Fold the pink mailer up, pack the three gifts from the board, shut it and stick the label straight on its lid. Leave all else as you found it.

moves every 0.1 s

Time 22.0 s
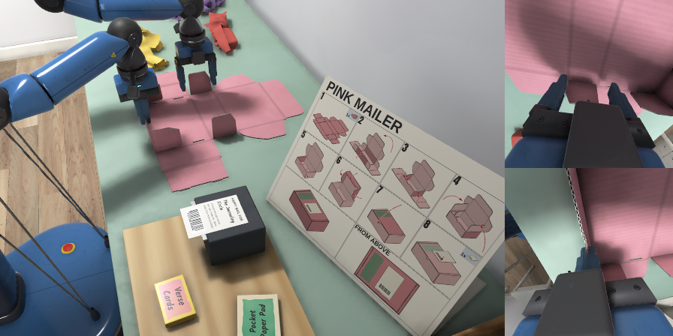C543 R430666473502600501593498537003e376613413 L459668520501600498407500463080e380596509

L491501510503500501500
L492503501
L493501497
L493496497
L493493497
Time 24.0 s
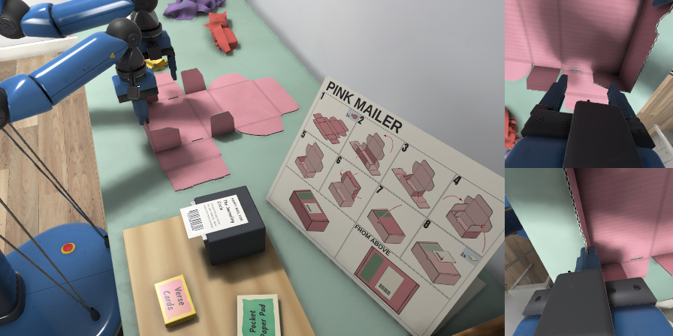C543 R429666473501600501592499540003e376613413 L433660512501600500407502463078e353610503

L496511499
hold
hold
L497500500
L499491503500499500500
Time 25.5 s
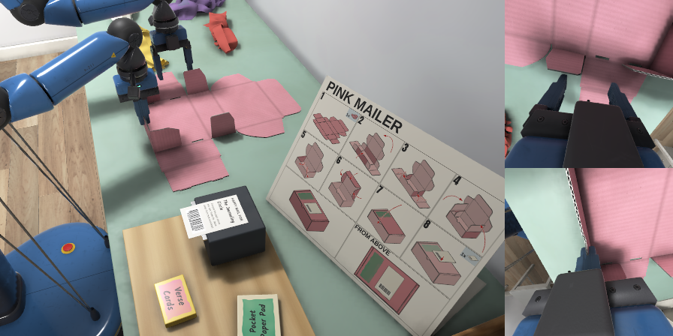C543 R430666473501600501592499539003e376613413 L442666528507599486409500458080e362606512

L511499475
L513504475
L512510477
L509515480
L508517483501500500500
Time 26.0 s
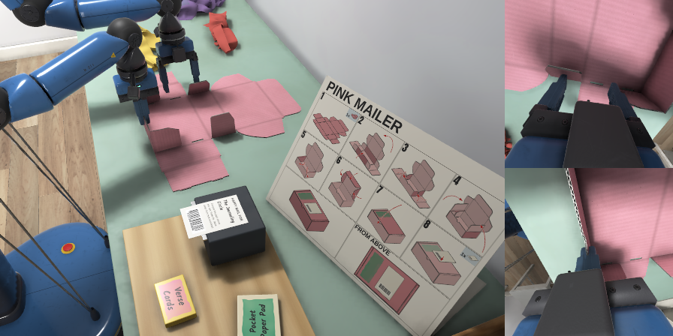C543 R430666473501600501592499539003e376613413 L448669516507599485409500458080e366605508

L507517485502500500500
L505515489502500500500
L503512493502500501500
L502506497
hold
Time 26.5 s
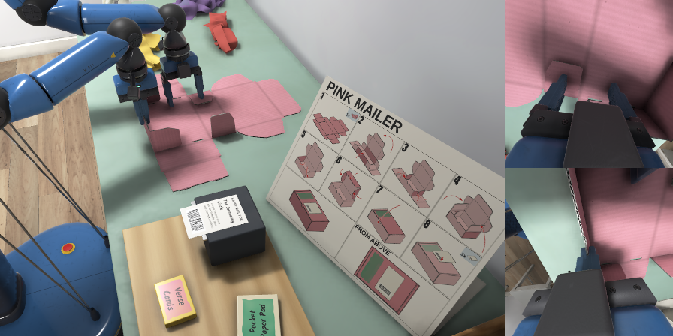C543 R430666473501600501592499538003e376613413 L450676511506599488410501457080e369604506

hold
L500498501
L498484506501500501500
L495468513503500502500
L492458519505500502500
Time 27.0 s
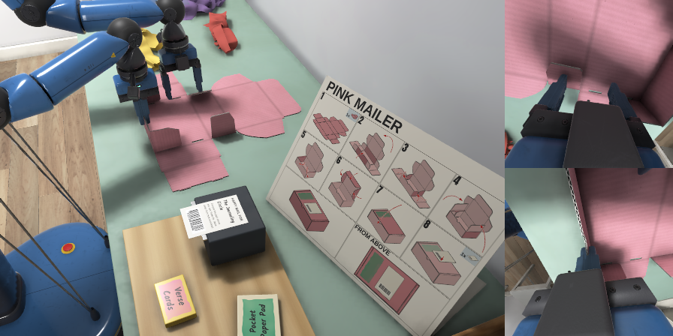C543 R430666473501600501592499539003e376613413 L449669513505599490409501457080e368604507

L492458522506500503500
L506473522506500503500
L521489519505500503500
L522497515
L517499511502500501500
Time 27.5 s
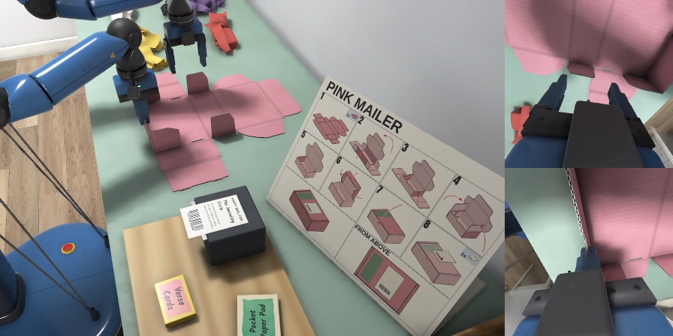C543 R430666473501600501592499539003e376613413 L454656524501600499409500458080e375600509

L508500506
L502499502501500500500
hold
hold
hold
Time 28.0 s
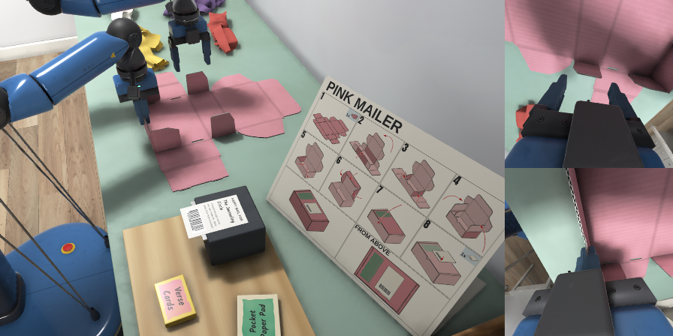C543 R430666473501600501592499539003e376613413 L455656525501600501409501458080e377598510

hold
L501501500
L502501500
hold
hold
hold
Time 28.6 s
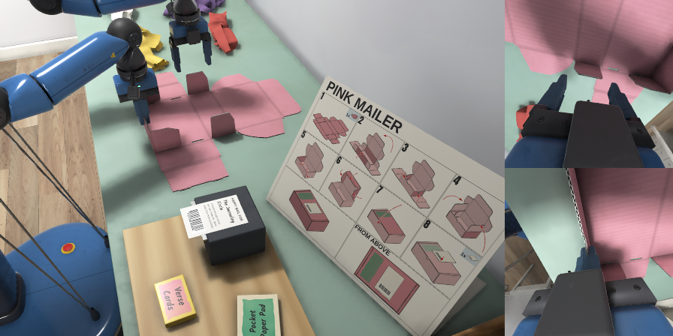C543 R430666473501600501592499539003e376613413 L456656525501600501409501458080e377598510

R498506498 L504512499500502500500
L507524497500504500500
L505526498
L501522499
L498515499
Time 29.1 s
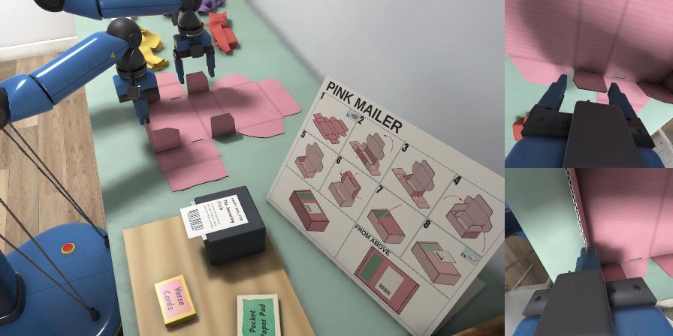C543 R430666473501600501592498538003e376613413 L458667524500600500408500461080e380597510

L496507498
L495503498
L495502498
L495499498
L494497497
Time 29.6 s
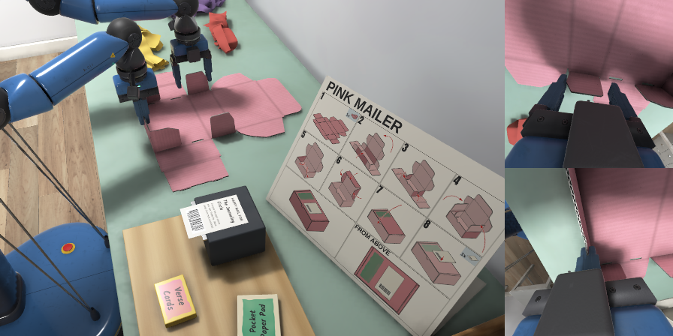C543 R430666473501600501592498538003e376613413 L455668523501600501408501461080e377599509

L492494496
L489492495
L486491495
L484490494
L481491493
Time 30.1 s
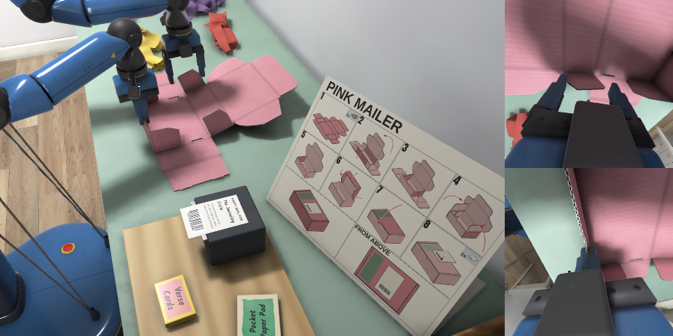C543 R429666473500600501592499540003e376613413 L450663521502600501408502461081e370603507

R500506499 L480493492
L479495491
L477498491
L478502491
L479506491
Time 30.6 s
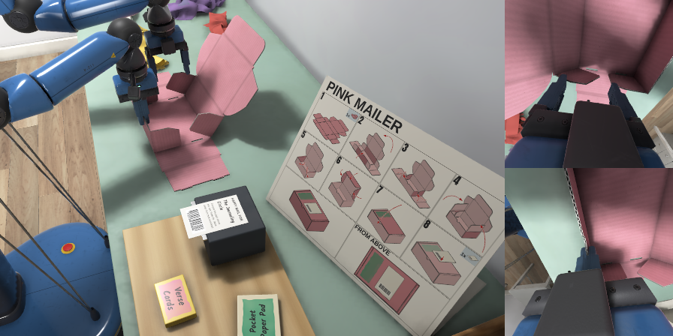C543 R429666473500600501592499540003e376613413 L440659517503600501408503461081e360608505

L480509492
L481510493
L485510494
L489509496
L495510498
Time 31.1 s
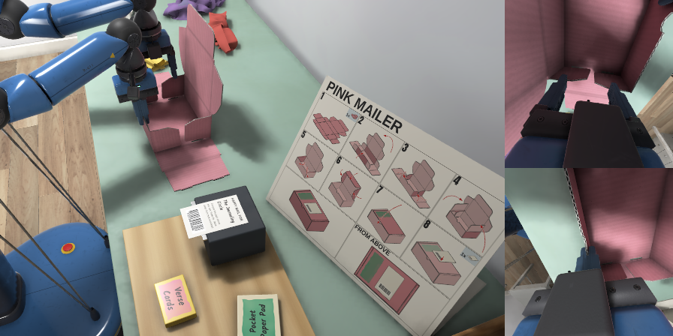C543 R429666473501600501592499540003e376613413 L433660513503600501408503461079e352611503

L496511499
L496512499
hold
hold
R501503499499503501513 L497512500499500503497
R501501499
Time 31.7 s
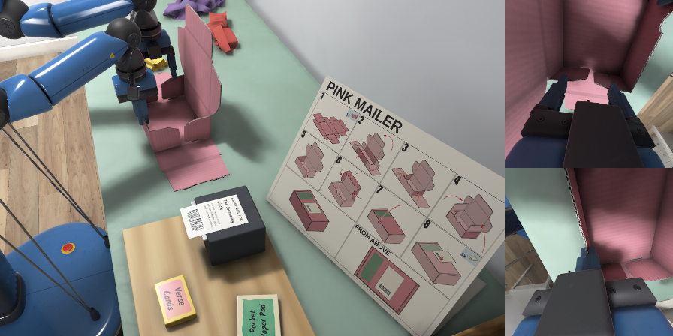C543 R429666473501600501592499540003e376613413 L433660513502600501408503461078e353611503

R501500499
R501499500
R501493501 L497511500
R501485501
R501479501
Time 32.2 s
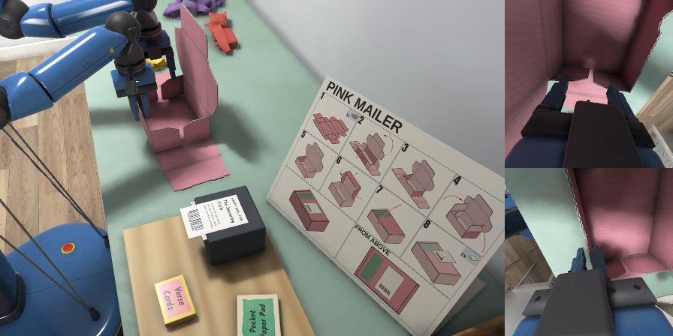C543 R429661472500600501593500538016e376613413 L432661513502600501408502461074e353611503

R501479501
R501487501
hold
hold
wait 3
R503501501
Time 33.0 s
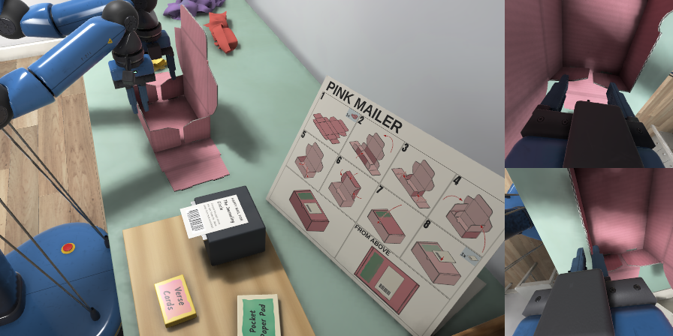C543 R429656472500600500593500538016e377613414 L432661513502600501408502461074e353611503

hold
hold
hold
R508500491500508500484
R516499480500516500500
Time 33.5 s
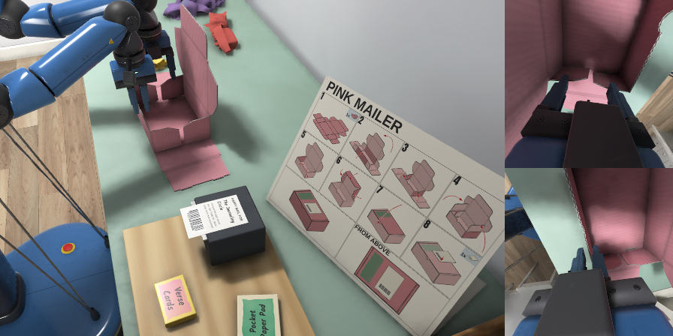C543 R431656471500600500594500533016e377613413 L432661513502600501408502461074e353611503

R523499471500523500500
R528498465500528500500
R529498462499530501500
R529499463499531500500
R530503465499531500500
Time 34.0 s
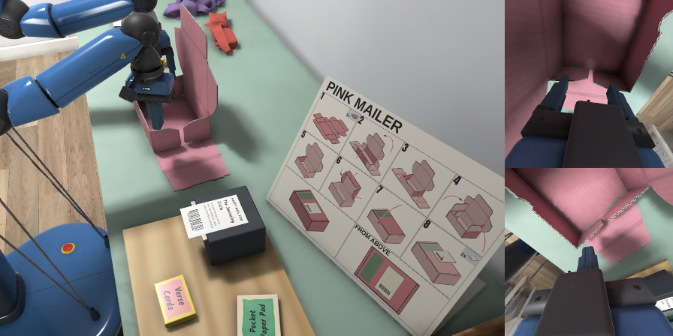C543 R445655452500600500598500481000e380613409 L432661513502600501408502461074e353611503

R530507466499530500500
R530513469499530499500
R530519472499530499500
R530522473498530499500
R530522474498530498500
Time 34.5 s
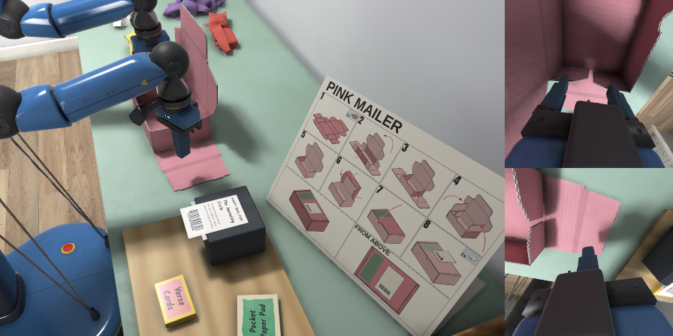C543 R461663435500600499571499430000e387611408 L432661513502600501408502461074e353611503

R528524476498528498500
R524525479499524499500
R516524487499515499500
R507522495499506499500
R503517501
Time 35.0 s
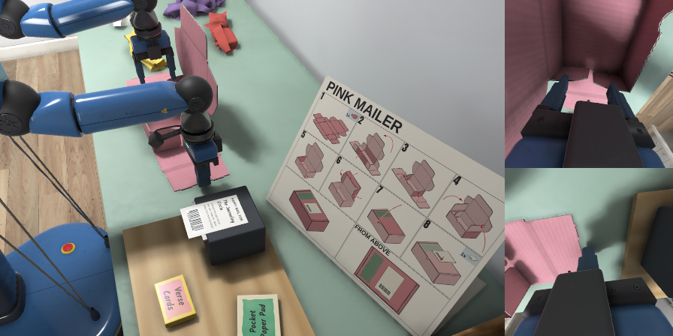C543 R471676425501600497542497409000e394609407 L432661513502600501408502461074e353611503

R501511502500500500500
R500506503
R499504503
R499504505
R498504507
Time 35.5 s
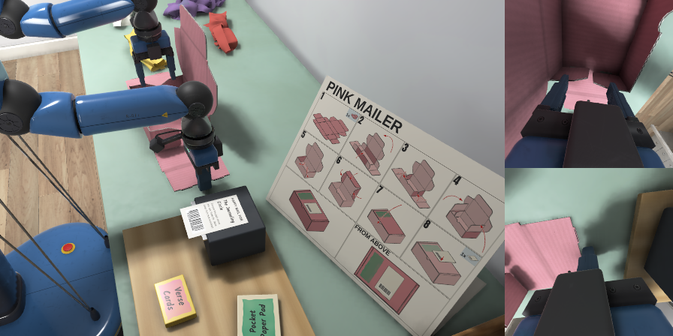C543 R472678425502600497541496409000e394609407 L432661513501600501408502461074e353611503

R497503508
R497502506
R498496504
R499488505
R498482507
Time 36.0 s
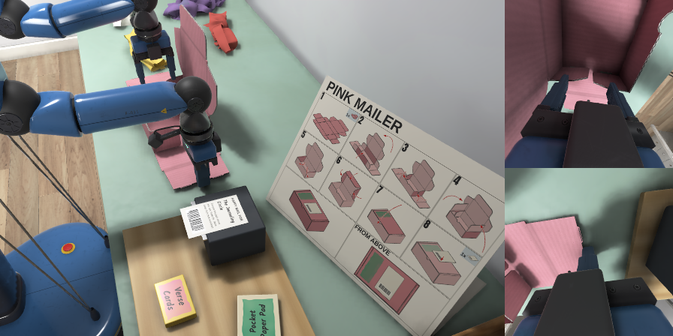C543 R471675427502600496541496409000e393610408 L432661513501600501408502461074e353611503

R496479511
R495480514
R494482517
R493485519
R492489521
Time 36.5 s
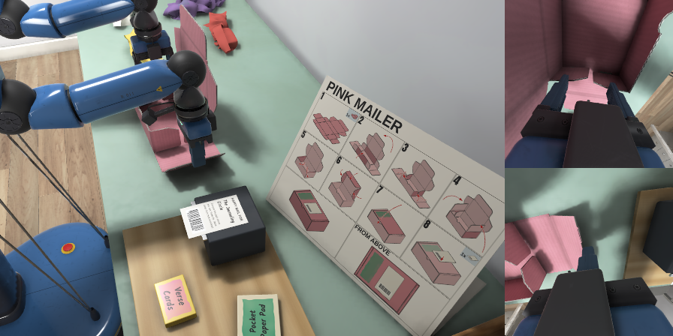C543 R468664432502600496541496409000e392610409 L432661513501600501408502461074e353611503

R492493522
R493496518
R503499497504499502500
R513502475508499504500
R516512467508500504500
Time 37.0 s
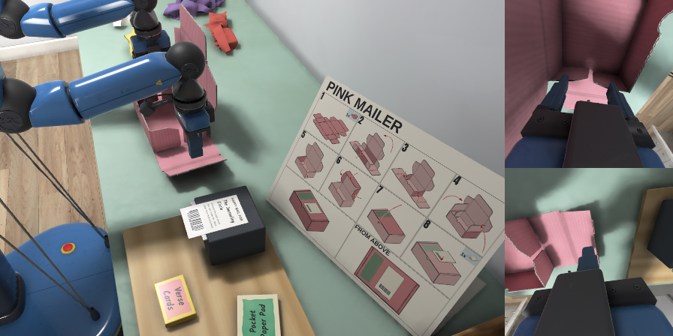C543 R468661433499600502542502409000e393610408 L432661513502600500408502461074e353611503

R514522471506500503500
R508517484504500501500
hold
hold
hold
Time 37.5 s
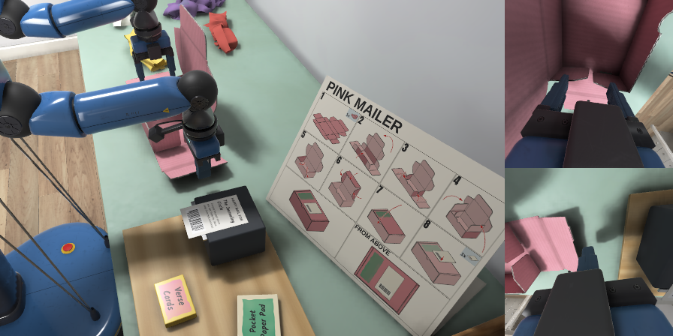C543 R472667425496600509541509409000e395609405 L432661513502600500408502461074e353611503

R500519504
R499535507
R497528510
R496511512
R495496512
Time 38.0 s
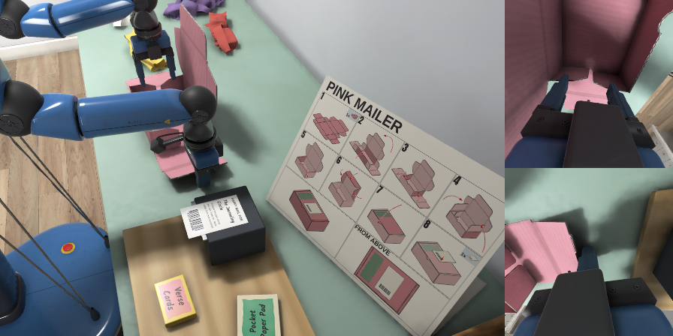C543 R470677428496600508541509409000e395609406 L432661513501600501408502461074e353611503

R495484513501500501500
R492473519502500502500
R490463526503500502500
R487462534504500502500
R484466539505500502500
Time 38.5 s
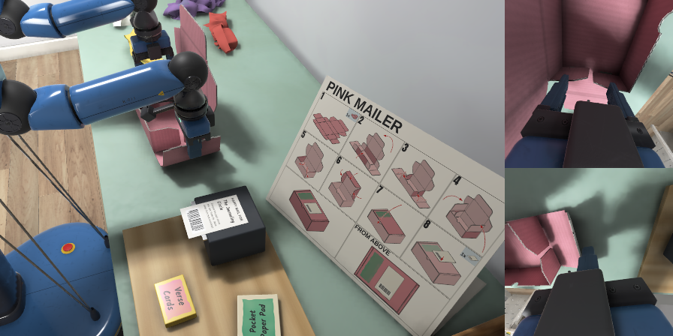C543 R465662440494599513541514410000e392610408 L432661513501600501408502461074e353611503

R484473541505500502500
R484482540505500503500
R484491540505500503500
R485498538505500503500
R491501524
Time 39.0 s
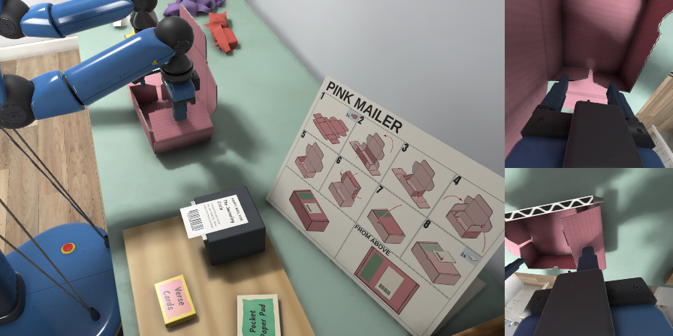C543 R455653461490597521540523411000e391610413 L432661513502600501408502461074e353611503

R498501509
hold
hold
R502503499505500502540
R503504497509500504540
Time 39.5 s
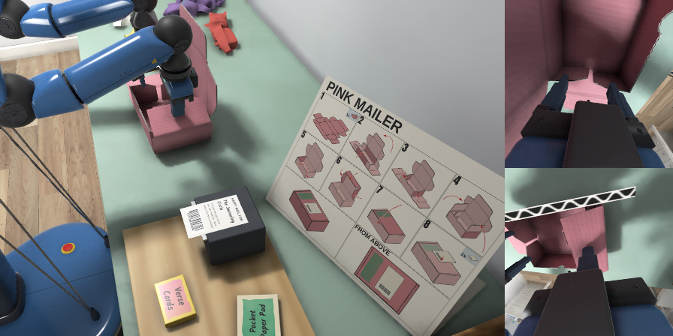C543 R454653463489596525540528412000e391610413 L432661513502600501408502461074e353611503

R502505498510500505540
R501507501510500504540
R501507502509500504533
R501505502508500504500
R501503502
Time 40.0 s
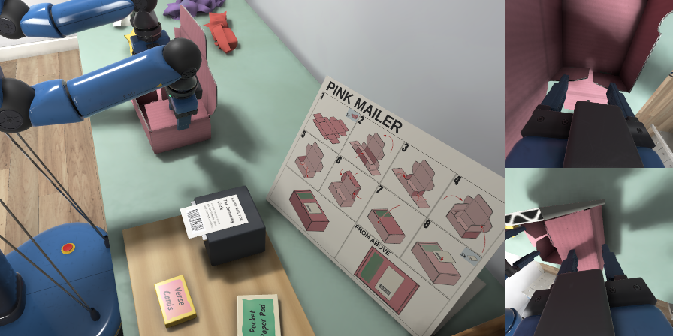C543 R454655462481589542537546419048e391610410 L432661513502600501408502461074e353611503

R501502501501500501500
hold
R501501501
R501502501500500500500
R501506500502500501500
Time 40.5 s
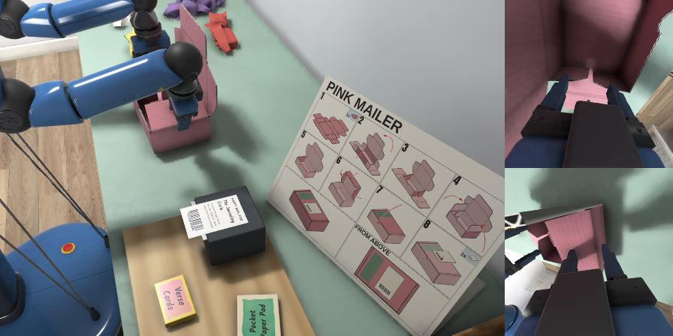C543 R454656463480588544536548420048e392610410 L432661513502600501408502461074e353611503

R501511500503500501500
R500512506500502496500
R500509512495503491500
R500508513492504487500
R501509512490504485500
